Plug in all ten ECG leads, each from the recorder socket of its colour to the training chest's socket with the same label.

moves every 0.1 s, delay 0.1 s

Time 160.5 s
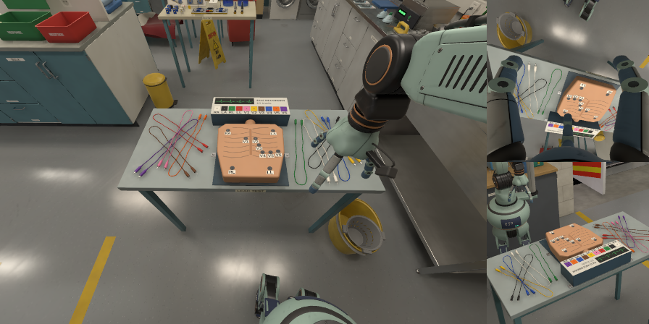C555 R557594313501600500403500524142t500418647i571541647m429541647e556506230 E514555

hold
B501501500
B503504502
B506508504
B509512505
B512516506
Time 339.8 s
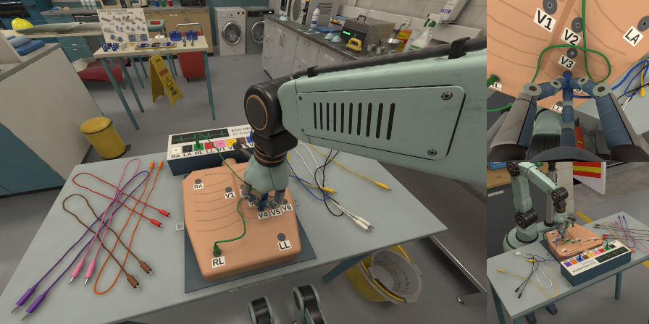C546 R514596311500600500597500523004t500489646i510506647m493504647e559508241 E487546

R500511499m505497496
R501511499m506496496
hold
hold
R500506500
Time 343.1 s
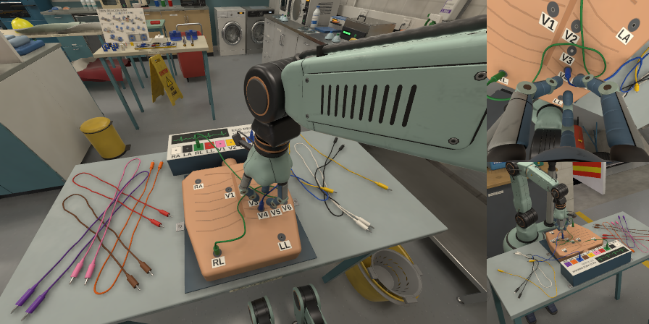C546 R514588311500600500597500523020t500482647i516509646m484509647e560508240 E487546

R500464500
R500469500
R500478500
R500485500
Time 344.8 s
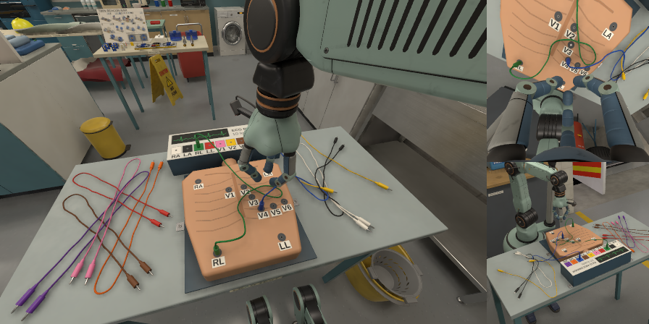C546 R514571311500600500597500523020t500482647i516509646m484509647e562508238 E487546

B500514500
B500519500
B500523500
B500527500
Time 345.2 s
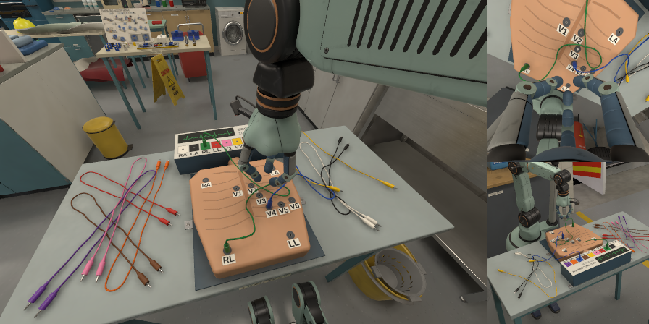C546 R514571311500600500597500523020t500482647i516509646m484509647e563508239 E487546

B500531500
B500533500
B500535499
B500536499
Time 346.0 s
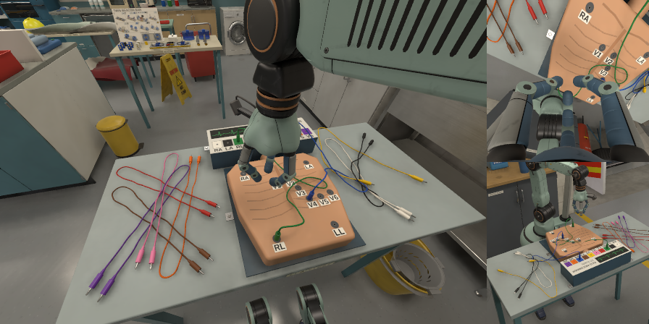C546 R514571311500600500597500523020t500482647i516509646m484509647e564508239 E487546

B500533500
R501500501 B500530500
R500500500 B500527500
B500525500
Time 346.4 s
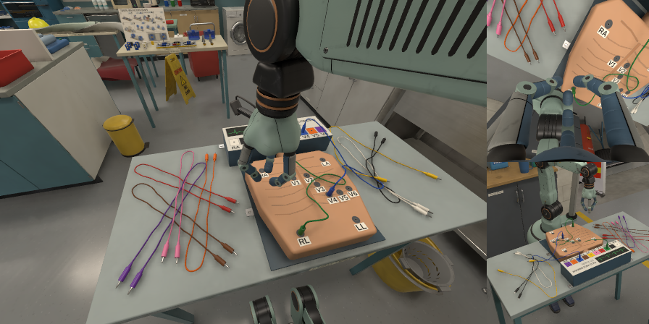C546 R514571311500600500597500523020t500482647i516509646m484509647e563508239 E487546

B500521499
B500516499
B500511500
B500506501
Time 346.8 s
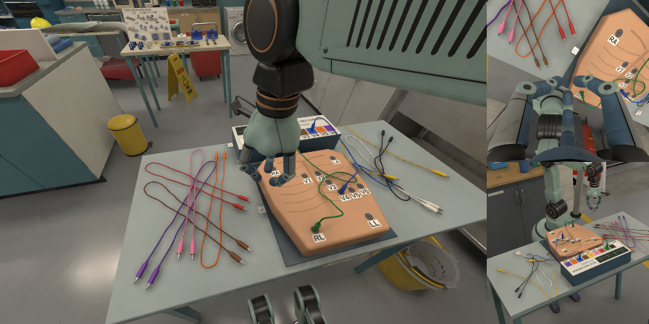C546 R514571311500600500597500523020t500482647i516509646m484509647e563508239 E487546

hold
hold
R508498502500499500500
R516496503500498501500
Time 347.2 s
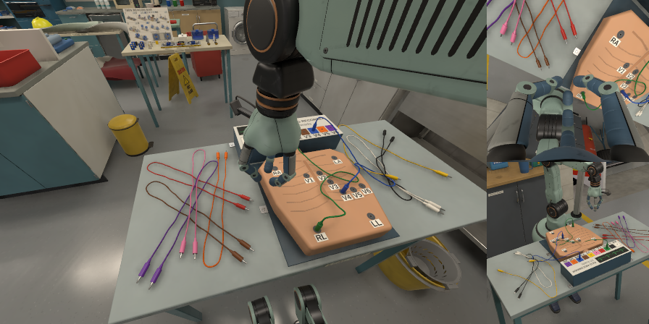C546 R515571311500600500597500523020t500482647i516509646m484509647e562508238 E487546

R523497504499494503500
R528500505499490505500
R533502506498487505500
R535504506498486505500
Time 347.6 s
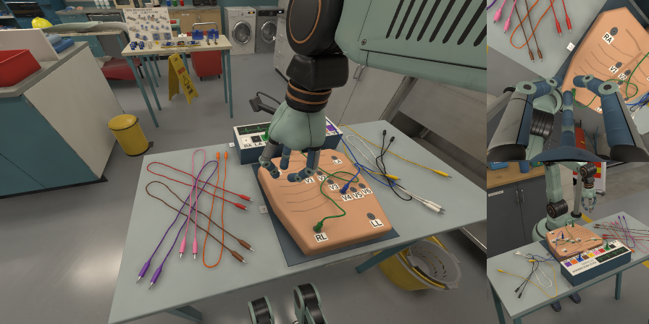C546 R525570313495600498594505534020t500482647i516509646m484509647e560508234 E487546

R536506507498486506500
R537506508497485506500
R539507508496484506500
R540508508496483505500
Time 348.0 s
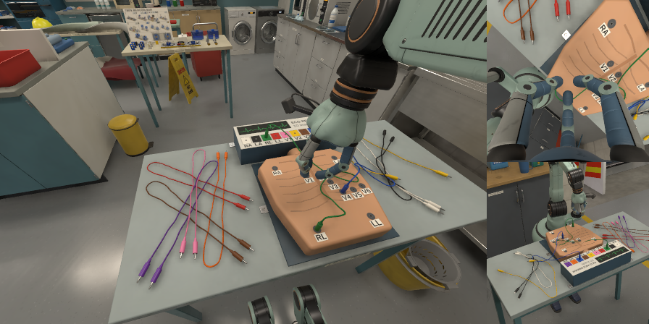C546 R541572316486599492584516553020t500482647i516509646m484509647e551508233 E487546

R541509508496483505500
R540509508495483505500
R541510508495482505500
R541510509495482504500
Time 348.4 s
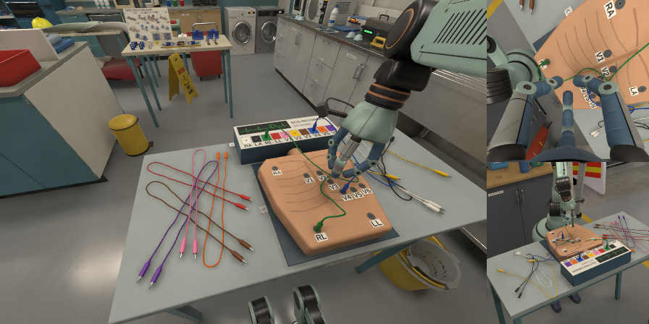C546 R559576319481596481566527570020t500482647i516509646m484509647e548509245 E487546

R541511509494483503500
R540511508493483503500
R540511508493483503500
R540512508494483503500
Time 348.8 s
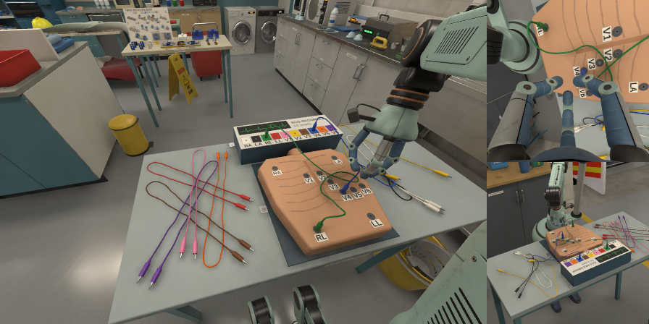C546 R576581322482593467544538581020t500482647i516509646m484509647e553512262 E487546

R539512508493483502500
R539513508493482502500
R539513508493482501500
R540513508493483501500
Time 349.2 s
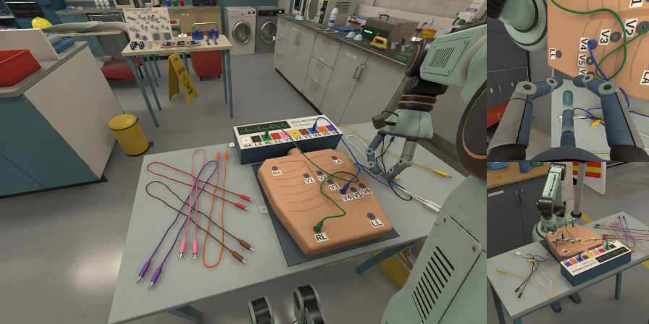C546 R594586325488588454520548585020t500482647i516509646m484509647e561517276 E487546

R538514508492483500500
R538515508492483500500
R538515508493483499500
R538516507493483499500
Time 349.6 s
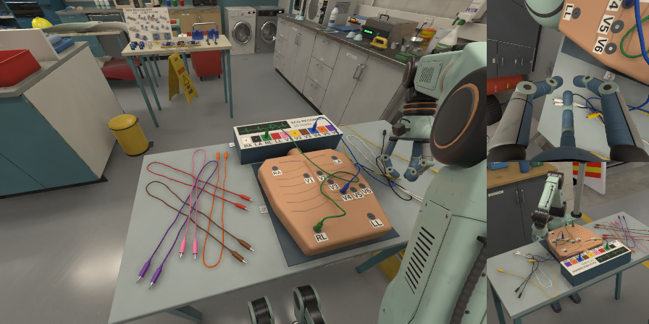C546 R611592328500582442498558582020t500482647i516509646m484509647e569525288 E487546

R536517507493482498500
R535518507493483498500
R531518506493485498500
R526518505495486497500
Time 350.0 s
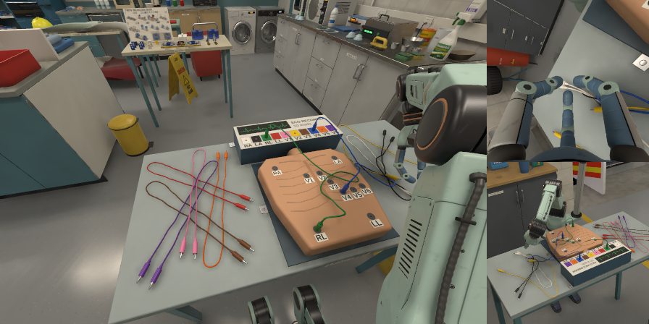C546 R627599331516575436480566572020t500482647i516509646m484509647e575533297 E487546

R519517504496489498500
R512514502498494498500
R506510501499497499500
R502506500
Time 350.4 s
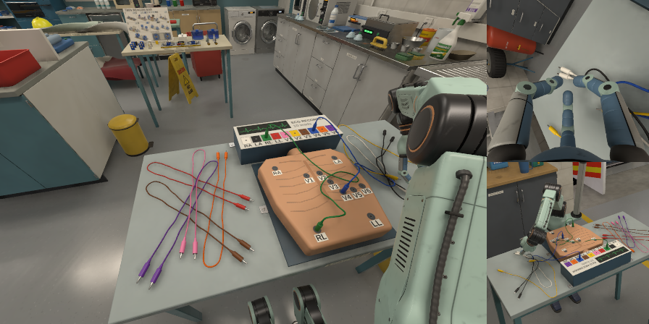C546 R635605333527571434473571565020t500482647i516509646m484509647e577538300 E487546

hold
R500501500
hold
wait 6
R497497508501500500500
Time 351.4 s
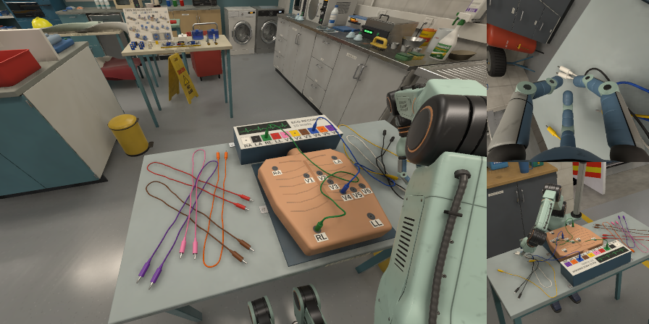C546 R636606333527570434472571565020t500482647i516509646m484509647e578539301 E487546

R495494515503499501500
R493493518506496503500
R493492517510494504500
R493491519513493506500
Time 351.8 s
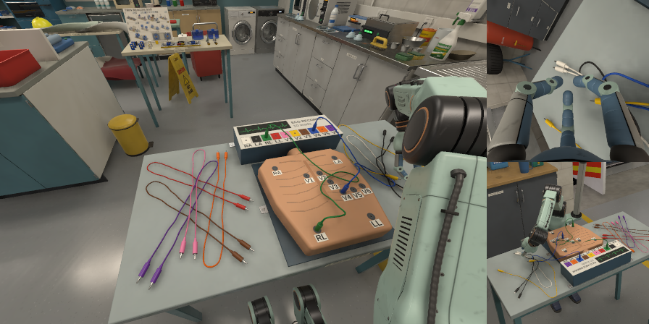C546 R634605338527574439469567567020t500482647i516509646m484509647e577539301 E487546

R493491521514493507500
R493491522514492508500
R493491522514492509500
R493491522514492509500
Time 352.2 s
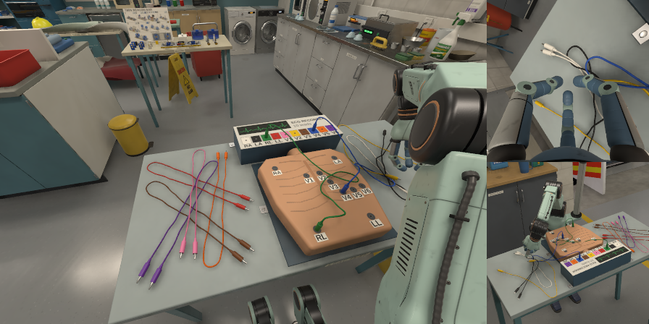C546 R630601347525587458455549575020t500482647i516509646m484509647e575535298 E487546

R494491522514492509500
R494491519513493509500
R495492517511494508500
R496494515507496505500
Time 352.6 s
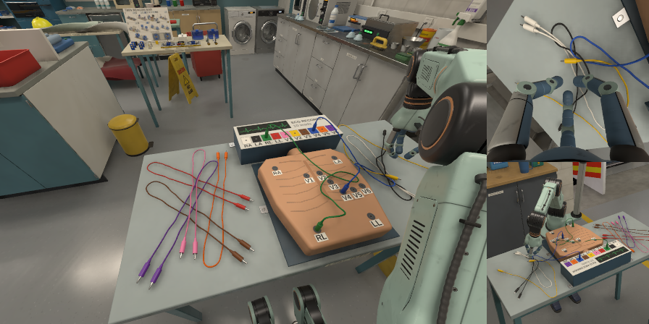C546 R627597357516596478441527576020t500482647i516509646m484509647e575532295 E487546

R496496512504498503500
R497498508502499502500
R498498505
hold
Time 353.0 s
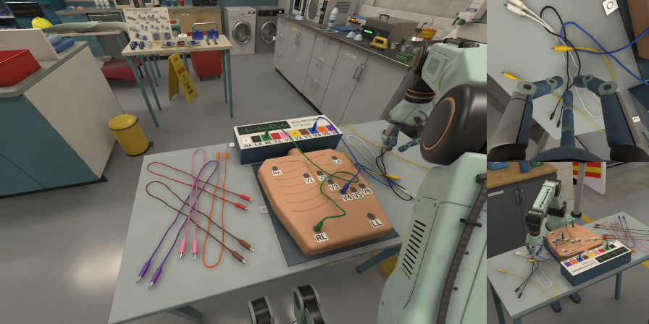C546 R625595363511598486437518575020t500482647i516509646m484509647e576533296 E487546

hold
hold
hold
hold
R499498496500499500500
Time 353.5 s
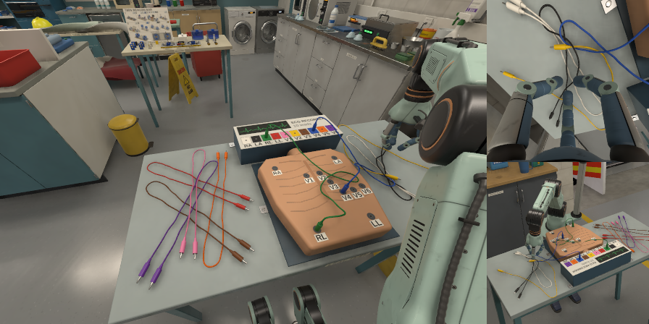C546 R625595363511598486437518575020t500482647i516509646m484509647e576533296 E487546

R498498492500498500500
R497501490499494498500
R496506490496490497500
R496509491495487496500
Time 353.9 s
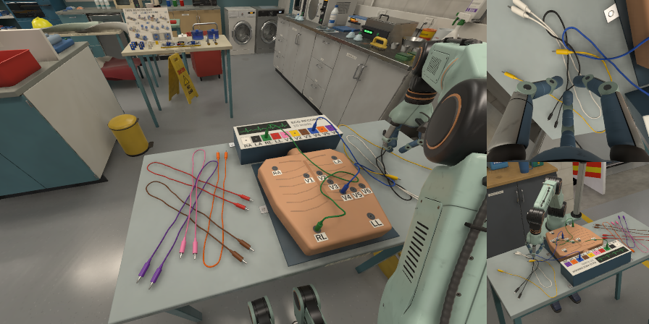C546 R624595360514598486432520571020t500482647i516509646m484509647e574531293 E487546

R496512491496485495500
R496512491496484494500
R496512491496485494500
R496513491496485494500
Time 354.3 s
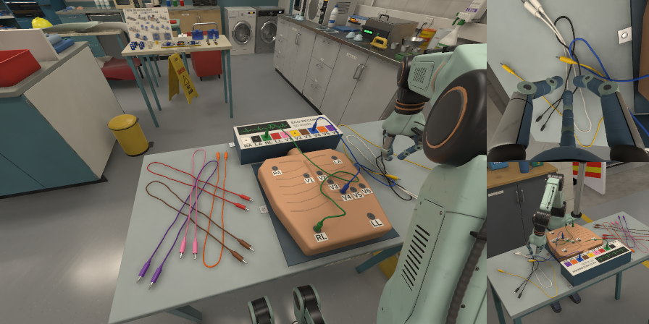C546 R623600356525595484420530552020t500482647i516509646m484509647e570527290 E487546

R496513491497485494500
R497511492497486494500
R498510493498488495500
R497509494499492496500
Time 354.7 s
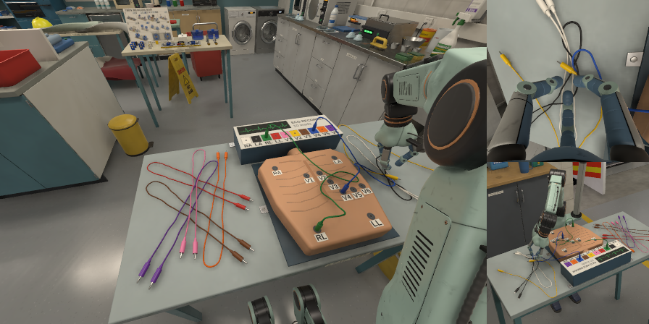C546 R622606353537592486414539533020t500482647i516509646m484509647e565524286 E487546

R497508494499495497500
R499507495
R500505497
hold
